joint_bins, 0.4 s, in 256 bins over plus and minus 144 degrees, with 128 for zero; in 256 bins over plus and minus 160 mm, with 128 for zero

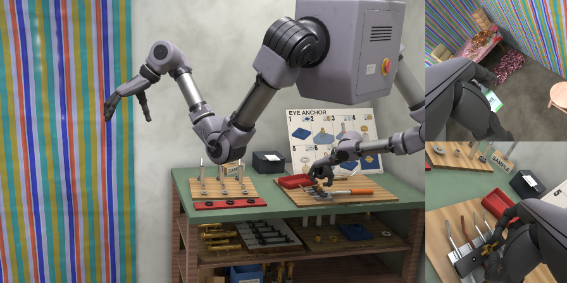R joints -44 14 115 -5 -36 26, 229 -344 56, 0 0 -100, 99 -17 -1, 11, tips 16 27 108, 22 63 109, 5 44 75, -11 40 66, -27 38 60. L joints 26 2 115 -26 -109 32, 507 353 383, 5 0 -100, -68 -73 -4, 96, tips 15 12 123, 26 -105 124, 5 -106 125, -16 -106 122, -40 -102 103. Torso joints 766. Base. Camera -596 1169 704, 65 -70 -28, -73 -69 3

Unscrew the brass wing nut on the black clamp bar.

127 135 128 145 132 116 25 128 130 129 128 131 129 128 128 128 128 128 129 128 128 128 128 128 128 128 128 128 255 128 128 128 128 128 128 128 128 128 128 128 128 128 128 128 128 128 128 128
